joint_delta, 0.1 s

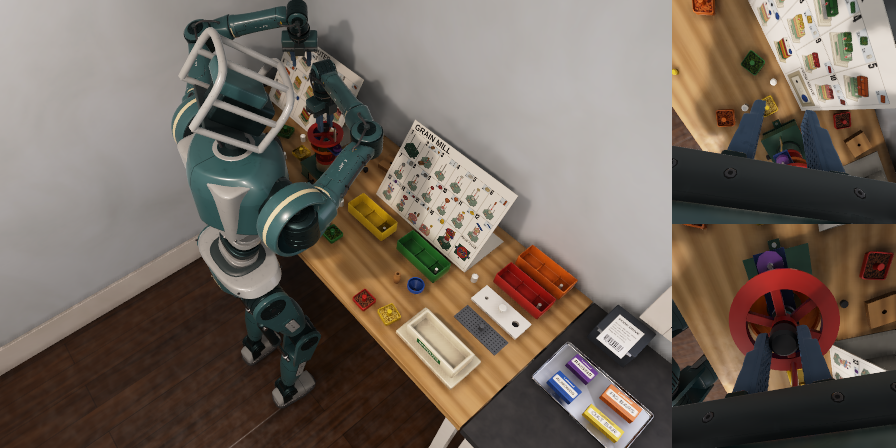R joints 94 -15 -88 63 -87 92 -12, 426 160 254, 0 0 -100, 100 0 0, 27. L joints 115 59 -98 97 -90 102 88, 483 356 363, 16 20 -97, 78 -62 0, 37. Torso joints 490. Base. Camera -334 -845 1371, 38 47 -79, 78 -63 0

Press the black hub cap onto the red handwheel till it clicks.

R499500499500500499500473 B500500500
